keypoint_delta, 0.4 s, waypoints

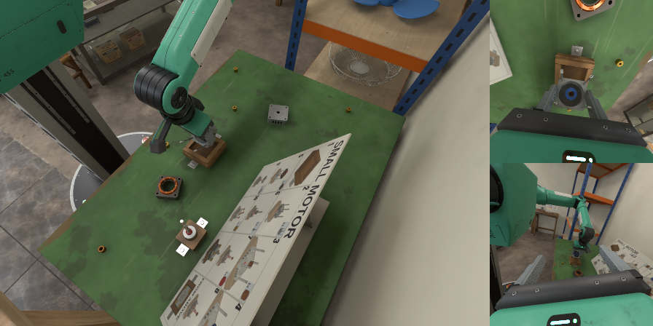R -469 288 142, 65 7 75, 70 -42 -57, 110. L -115 533 394, 17 96 24, -83 1 56, 57. Base. Camera 617, 0 87 50, 100 0 0

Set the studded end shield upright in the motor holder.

R500500500500500500500500500 L527496542455510414440510426 B500500500
